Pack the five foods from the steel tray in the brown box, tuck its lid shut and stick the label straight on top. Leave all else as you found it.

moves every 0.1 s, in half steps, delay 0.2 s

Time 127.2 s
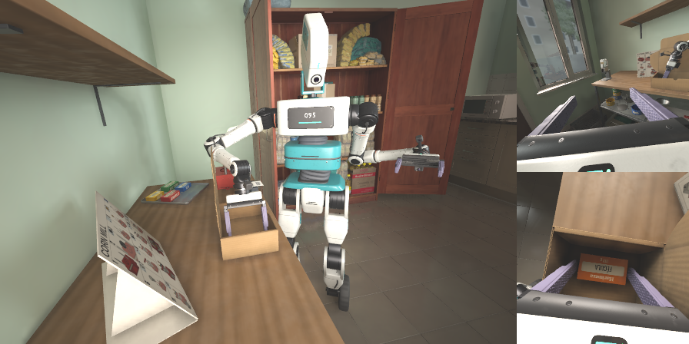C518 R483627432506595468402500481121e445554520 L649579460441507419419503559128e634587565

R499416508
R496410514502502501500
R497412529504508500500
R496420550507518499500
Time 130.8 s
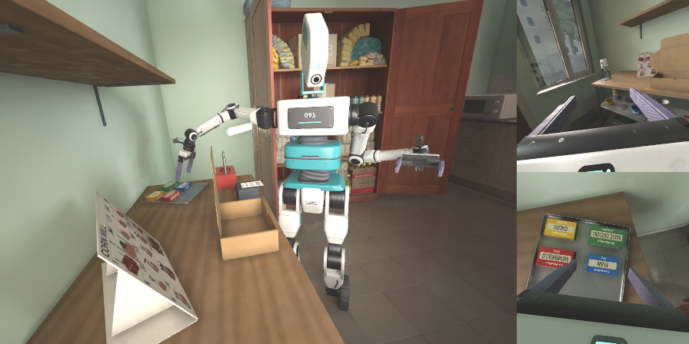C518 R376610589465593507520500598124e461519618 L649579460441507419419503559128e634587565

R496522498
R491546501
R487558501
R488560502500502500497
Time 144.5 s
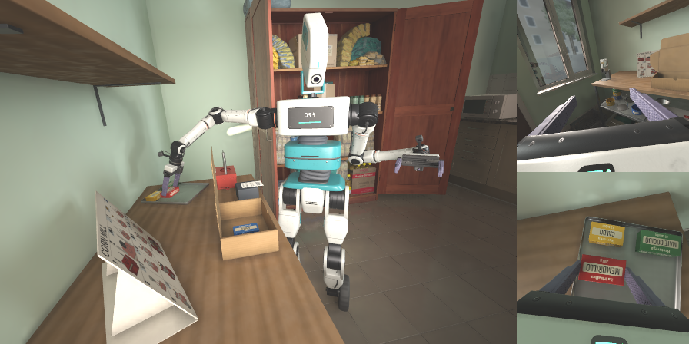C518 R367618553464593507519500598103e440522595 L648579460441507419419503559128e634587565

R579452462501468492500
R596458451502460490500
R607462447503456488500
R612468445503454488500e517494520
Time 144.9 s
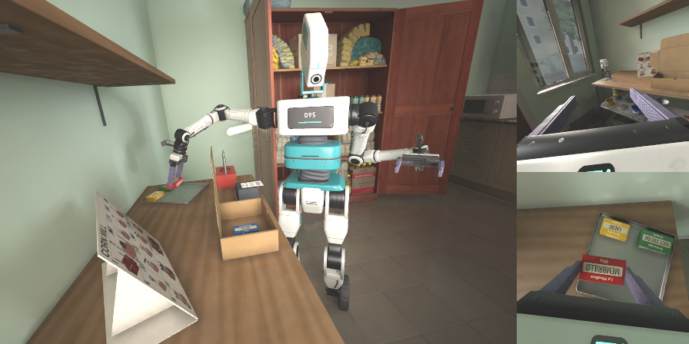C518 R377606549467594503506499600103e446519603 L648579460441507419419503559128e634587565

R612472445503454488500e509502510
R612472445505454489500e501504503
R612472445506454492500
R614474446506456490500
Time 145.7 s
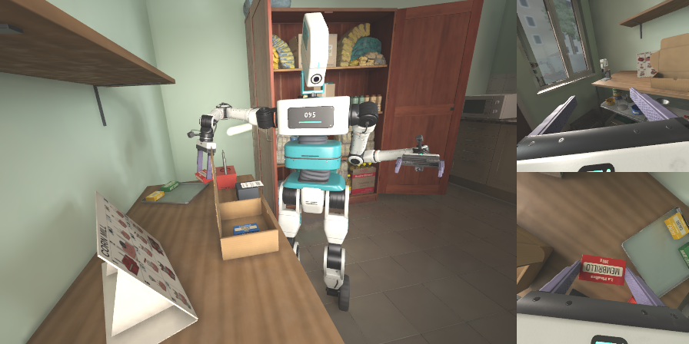C518 R428591524483598493437495578103e446518603 L649579461441507419419503559128e634587565

R609478442508454492500
R605482436503452493500
R595488429499452491500
R582494424495454491500
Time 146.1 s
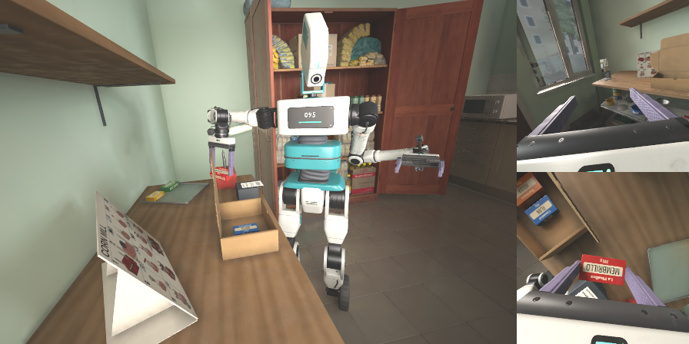C518 R453586512490599496414493551103e435524586 L649579460441507419419503559128e634587565

R563502418488456493500
R546510411479456493500e496516446
R529524410474460495500e498510473
R512538410468464498500
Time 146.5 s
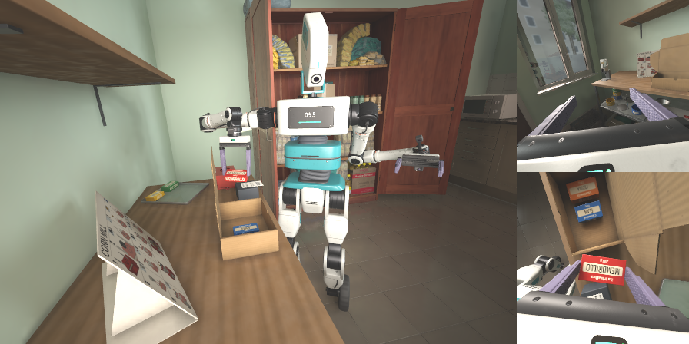C518 R471584495498599490401499517103e430531562 L649579460441507419419503559128e634587565

R505550422472470499500
R500558444478480501500
R500564463485488500500
R500568480491492501500
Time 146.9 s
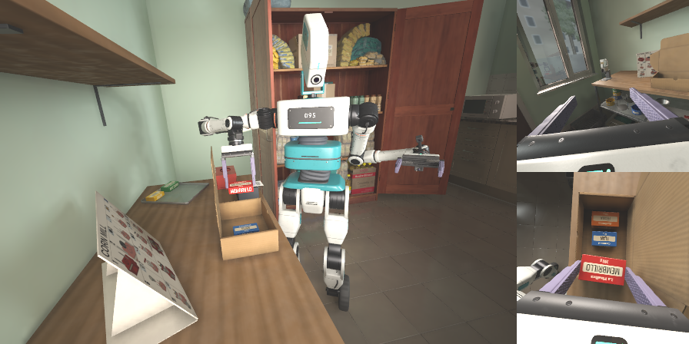C518 R476593476505596471401502488103e430535558 L649579460441507419419503559128e634588565

R498570490
R497572497497500501500
R497572501498500499500
R497570501
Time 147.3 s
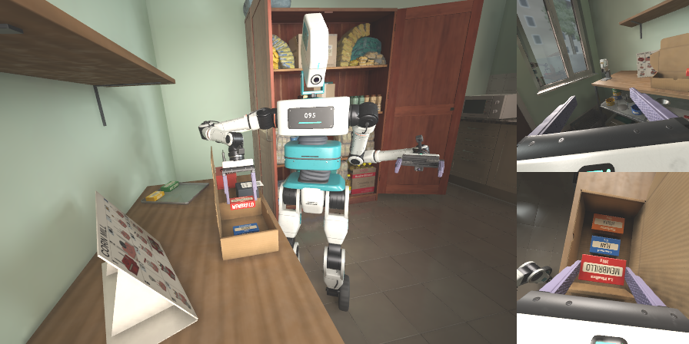C518 R476606471507593465402500481103e431540557 L649579460441507419419503559128e634588565

R499560502
R499550502500500500513
R498530499
R500510500
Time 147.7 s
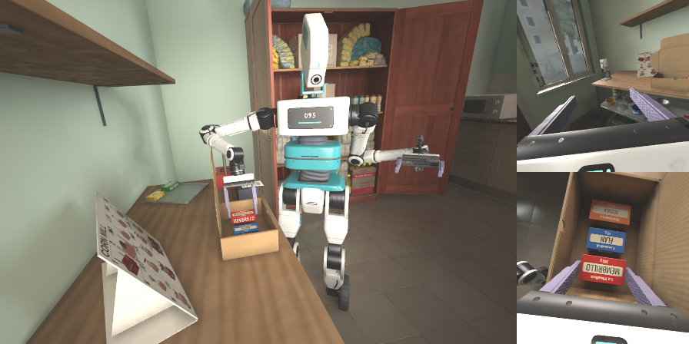C518 R476623470507593464402500481103e432545557 L649579460441507419419503559128e634588565

hold
hold
hold
hold
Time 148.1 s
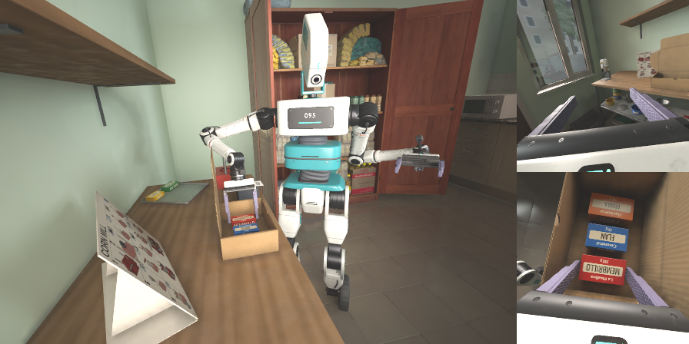C518 R476627470507593464402500481108e432546556 L649579460441507419419503559128e634588565

hold
R498472504
R498442506
R499422508
R499414513503502499500
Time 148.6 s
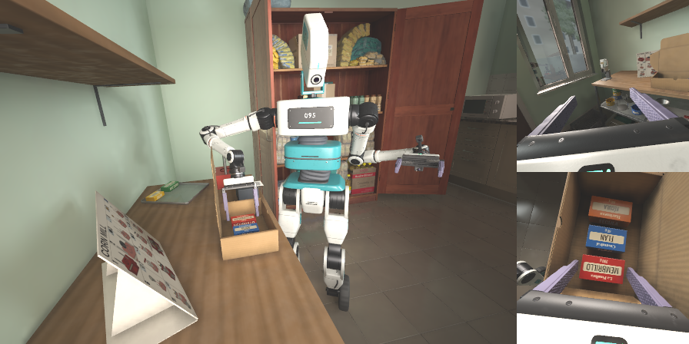C518 R476623471507593464402500481116e432545557 L648579460441507419419503559128e634588565

R499418532509510495500
R500430552513520490500
R498448571520528484500
R499466584527534483500
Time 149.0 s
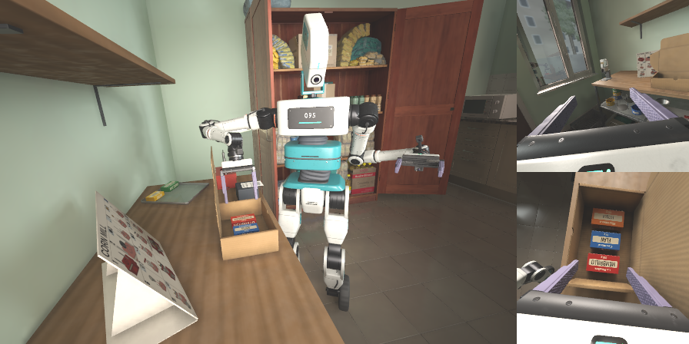C518 R475605476508594467401503486116e431538561 L649579460441507419419503559128e634588565

R500480587528536484500
R500490587530536485503
R500496589531538487500
R497500590531538489500
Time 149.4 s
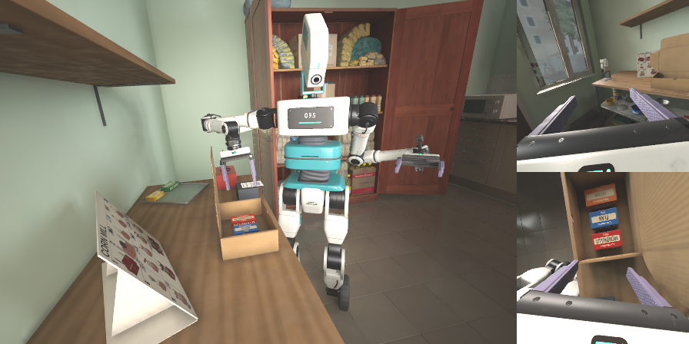C518 R475597495513598482402515514116e431531572 L649579460441507419419503559128e634588565

R490500591529538493500
R480502594530538495500
R462504597530540502500e528472564
R443504600526540506500e541466573
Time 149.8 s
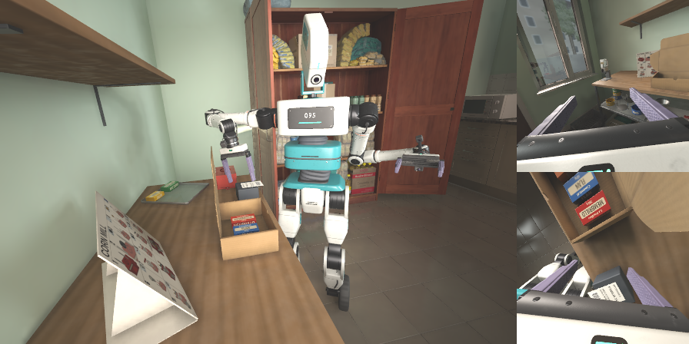C518 R474597515517598500412515546119e434525583 L649579460441507419419503559128e634588565

R424504594519534512500
R408506585514528519503
R395508569506522522500
R386508559500516522500e546472545
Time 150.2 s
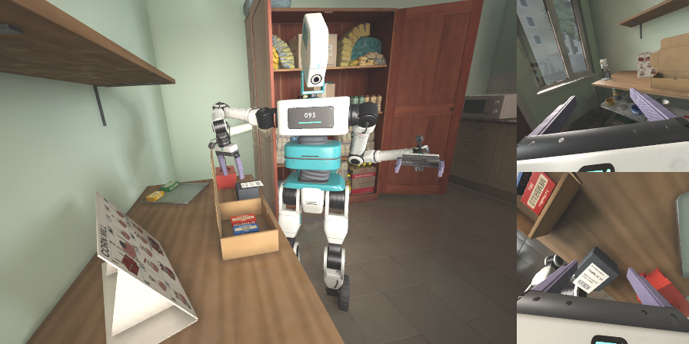C518 R459598536513598512429501570119e443516599 L649579461441507419419503559128e634587565

R381508550496512524500e540482539
R379508545494510526500e533486529
R379508545492510525500e529488523
R380510547492514525500e523494518
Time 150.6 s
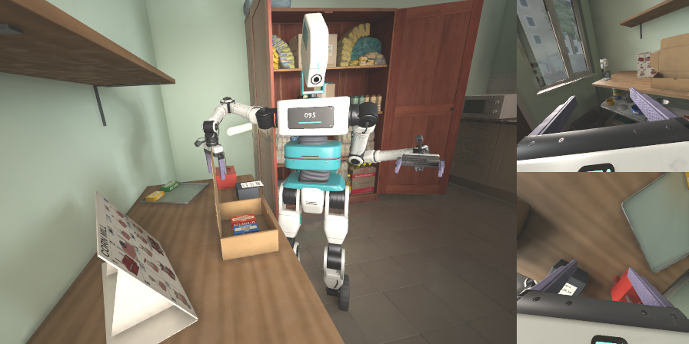C518 R434600549498599510439490579122e454510610 L649579461441507419419503559128e634587565

R382510548493518523500e512502512
R381510550493520521503e504506506
R384512553491526520500e502508505
R388512555491530520500e496514500
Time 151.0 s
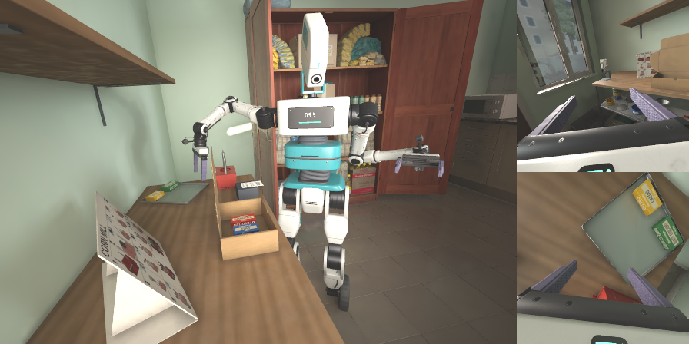C518 R407602560482598506452486586122e458508614 L649579461441507419419503559128e634587565

R390512560490534518500e489518495
R393514564489538517500e482520490
R394516566489542515500e478526486
R397516565488544514500e470528479
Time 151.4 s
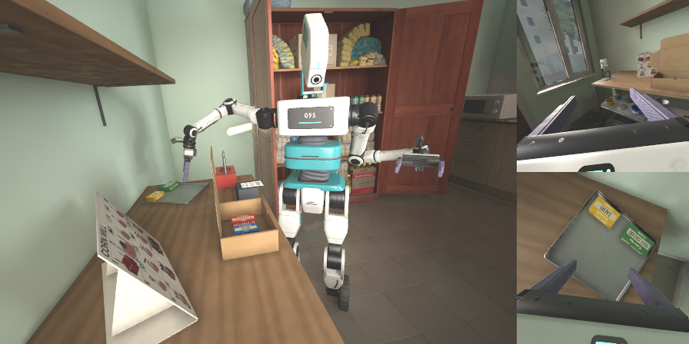C518 R383605574471596505476488596125e457512614 L649579460441507419419503559128e634588565

R405516562488542514500e471528477
R416512556490538513500e471528475
R436508538492528510500
R458506522495516507500
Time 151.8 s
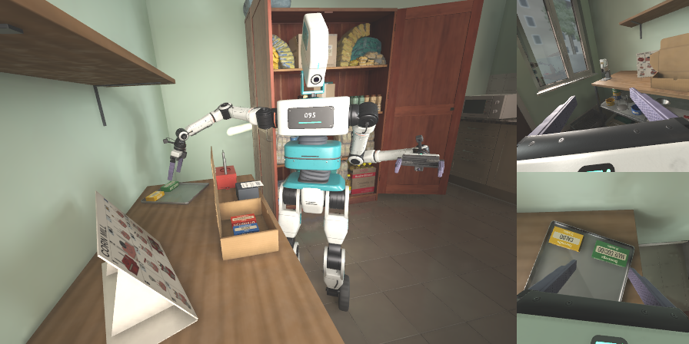C518 R363608587464593507505495600125e452517610 L649579460441507419419503559128e634587565

R480504507498508506500
hold
R499500497
hold
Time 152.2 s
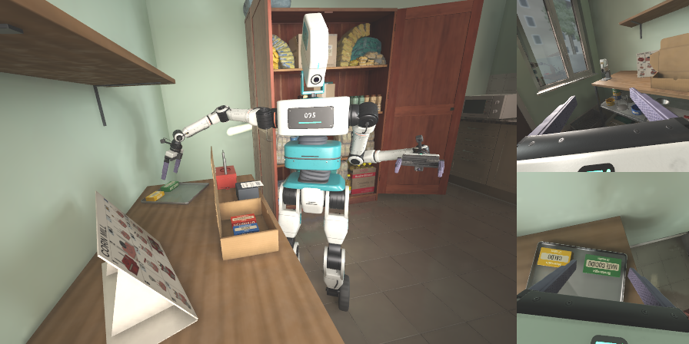C518 R353609594461592508520500598125e448521606 L649579460441507419419503559128e634587565

R498504499
R496524498
R491546501
R487556501
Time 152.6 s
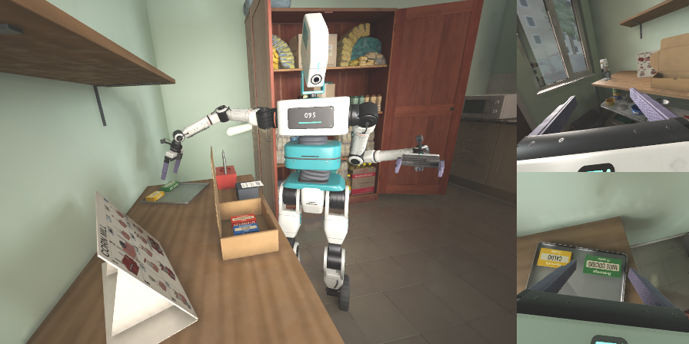C518 R353610594460591508520500598125e448521606 L649579460441507419419503559128e634587565

R487558501500500500497
R490552502
R493540501500502500500
R496522500500502500497
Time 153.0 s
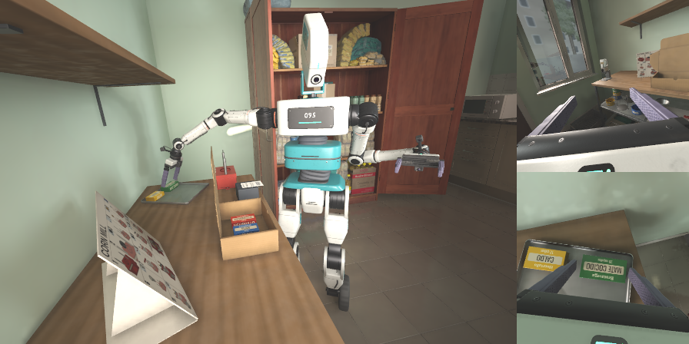C518 R351621594461592508520500598125e443525600 L649579461441507419419503559128e634587565

hold
R499500502500500500497
hold
R500500500500500500497
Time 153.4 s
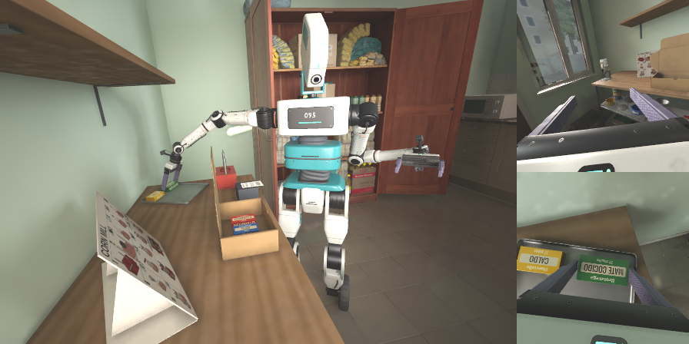C518 R350627594461592508521500598119e441528597 L649579460441507419419503559128e634587565

hold
R500500500500500500497
hold
R500496500500500500497
R504472500
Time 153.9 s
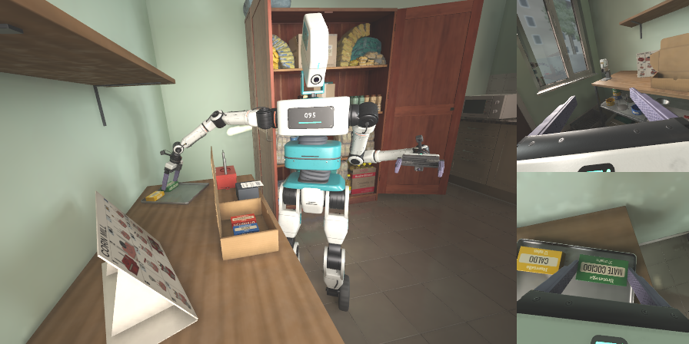C518 R350627594461592508521500598114e441528597 L649579460441507419419503559128e634587565

R510446498501500498500e521486533
R518430493501496498497
R529428482503492497500
R545438469505484493500
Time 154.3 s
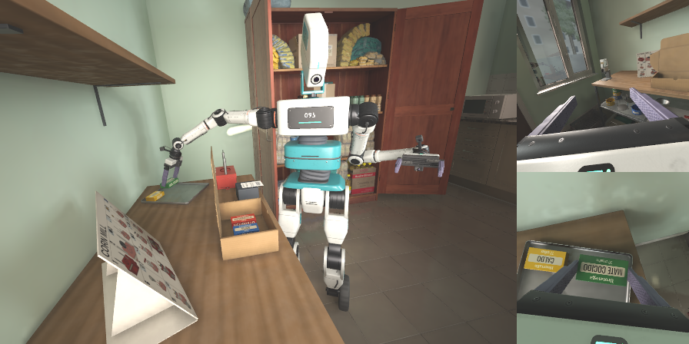C518 R351621594461592509521500598113e443526600 L648579460441507419419503559128e634587565

R562452455506478492500
R580462443507472488500
R594468431509466484500e530476526
R601472425509462484500
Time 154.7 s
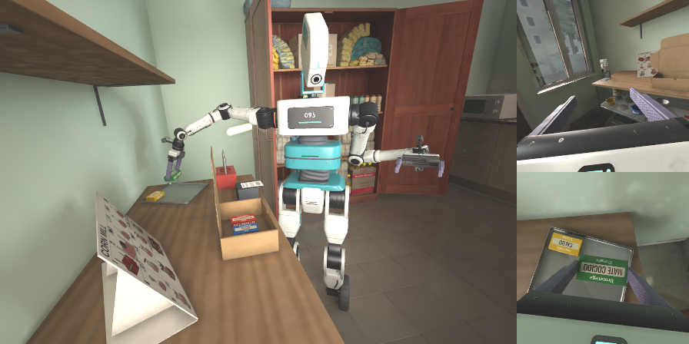C518 R361607587464593508510496599113e450518608 L649579460441507419419503559128e634587565

R603478424509460484500
R605482425510460482500
R605482425508460482500e508492506
R607484426505460483500e505500504
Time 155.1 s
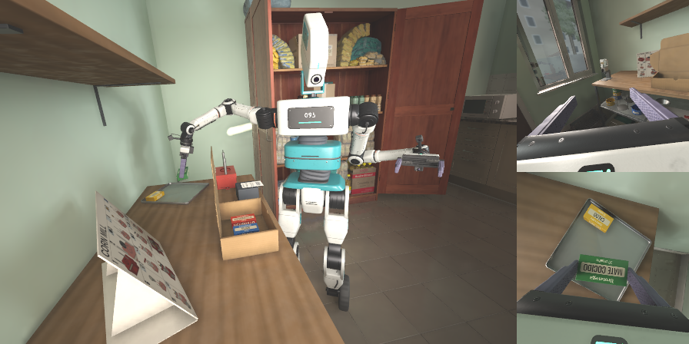C518 R385600570473596506477487597113e456512613 L649579460441507419419503559128e634587565

R608486428505462483500e497498497
R609486426505462483500e488500488
R611486427505462483500e481504483
R612488430505462483500e474508478
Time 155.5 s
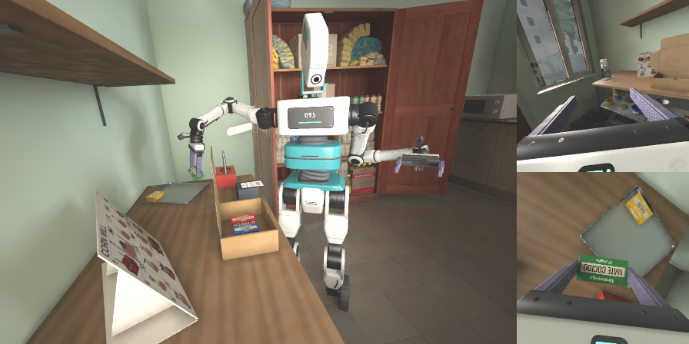C518 R409596554482598505448486584113e457510613 L649579461441507419419503559128e634587565

R613490428503462482500e467514471
R612488430503462482500e458522461
R612488430503464482500e450526449
R611490427501464483500e445534436
